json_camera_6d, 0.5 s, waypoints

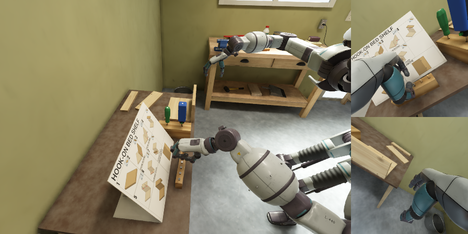R 290 -325 1313, -2 78 63, -99 -9 9, 90, tips 21 3 153, 30 113 155, 6 113 154. L 29 194 796, -27 72 64, 95 31 5, 9, tips 24 -37 133, 26 -79 135, 8 -54 93. Base. Camera 727, 1 -78 -62
{"right": {"position": [0.290, -0.325, 1.313], "rotation": [-0.132, 0.621, -0.773, -0.991, -0.095, 0.093], "gripper": 0.090, "thumb": [0.021, 0.003, 0.153], "index": [0.030, 0.113, 0.155], "middle": [0.006, 0.113, 0.154]}, "left": {"position": [0.029, 0.194, 0.796], "rotation": [0.163, -0.616, 0.770, 0.948, 0.315, 0.051], "gripper": 0.009, "thumb": [0.024, -0.037, 0.133], "index": [0.026, -0.079, 0.135], "middle": [0.008, -0.054, 0.093]}, "base": [0.000, 0.000, 0.000]}

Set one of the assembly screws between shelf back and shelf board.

{"right": {"position": [0.290, -0.325, 1.313], "rotation": [-0.132, 0.621, -0.773, -0.991, -0.095, 0.093], "gripper": 0.091, "thumb": [0.021, 0.003, 0.153], "index": [0.030, 0.113, 0.155], "middle": [0.006, 0.113, 0.154]}, "left": {"position": [0.029, 0.217, 0.814], "rotation": [0.163, -0.617, 0.770, 0.948, 0.315, 0.052], "gripper": 0.010, "thumb": [0.024, -0.037, 0.133], "index": [0.026, -0.079, 0.135], "middle": [0.008, -0.054, 0.094]}, "base": [0.000, 0.000, 0.000]}
